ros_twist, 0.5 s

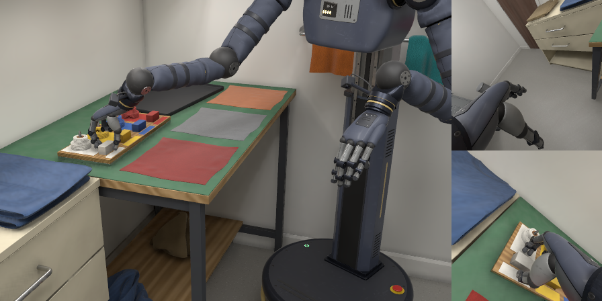R 660 -383 44, 2 -4 -100, 42 -91 4, 40, tips 15 20 124, 24 74 126, 7 75 126, -10 40 65, -21 39 60. L 454 287 113, 0 0 -100, -100 0 0, 96, tips 15 12 123, 21 -106 124, 4 -106 125, -13 -107 122, -28 -104 102. Base. Camera 1400 845 596, -65 -66 -38, -71 70 0

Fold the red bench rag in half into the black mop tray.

right_twist: {linear: {x: -0.016, y: 0.003, z: 0.110}, angular: {x: 0.00, y: 0.00, z: 0.02}}
right_gripper: {position: 0.039}
right_thumb: {thumb_x: 0.000, thumb_y: 0.000, thumb_z: 0.000}
right_index: {index_x: 0.000, index_y: 0.000, index_z: 0.000}
right_middle: {middle_x: 0.000, middle_y: 0.000, middle_z: 0.000}
right_ring: {ring_x: 0.000, ring_y: 0.000, ring_z: 0.000}
right_little: {little_x: 0.000, little_y: 0.000, little_z: 0.000}
left_twist: {linear: {x: 0.000, y: 0.000, z: 0.000}, angular: {x: 0.00, y: 0.00, z: 0.00}}
left_gripper: {position: 0.096}
left_thumb: {thumb_x: 0.000, thumb_y: 0.000, thumb_z: 0.000}
left_index: {index_x: 0.000, index_y: 0.000, index_z: 0.000}
left_middle: {middle_x: 0.000, middle_y: 0.000, middle_z: 0.000}
left_ring: {ring_x: 0.000, ring_y: 0.000, ring_z: 0.000}
left_little: {little_x: 0.000, little_y: 0.000, little_z: 0.000}
cmd_vel: {linear: {x: 0.000, y: 0.000}, angular: {z: 0.000}}
